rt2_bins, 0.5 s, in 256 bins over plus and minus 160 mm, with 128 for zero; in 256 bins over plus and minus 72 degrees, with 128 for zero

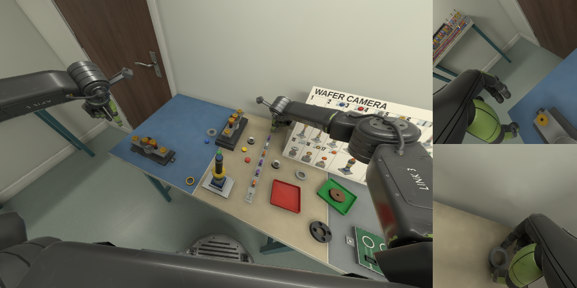R 675 -245 15, 2 -1 -100, 77 -64 2, 22, tips 15 17 124, 15 65 126, 6 44 74, -10 40 66, -21 39 60. L 483 439 174, 0 0 -100, -51 -86 0, 41, tips 15 -19 124, 24 -74 125, 6 -75 125, -10 -40 66, -22 -39 60. Base. Head 6 50. Camera 100 9 544, 63 6 -77, 10 -99 0

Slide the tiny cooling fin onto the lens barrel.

0 123 131 142 128 128 133 244 130 142 126 129 119 124 128 128 124 128 128 125 129 129 124 128 128 128 128 128 128 147 128 128 128 128 128 128 128 128 128 128 128 128 128 128 128 128 128 128 128 128
